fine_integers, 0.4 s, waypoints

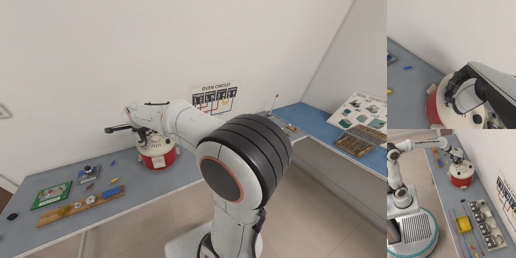R 608 183 176, -1 1 -100, 100 0 -1, 18, tips 21 47 176, 33 87 177, 9 86 177, -14 61 80, -31 59 72. Camera 21 124 682, 73 -30 -61, -38 -92 0
60784,18313,17646,-22120,-22088,53,1777,2110,4721,17587,3343,8684,17747,879,8572,17731,-1425,6114,7968,-3116,5947,7217

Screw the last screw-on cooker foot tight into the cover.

60904,18403,17663,-27481,-15232,126,297,2290,6035,17208,3225,8101,17610,857,7906,17446,-1460,6082,7973,-3023,5876,7240
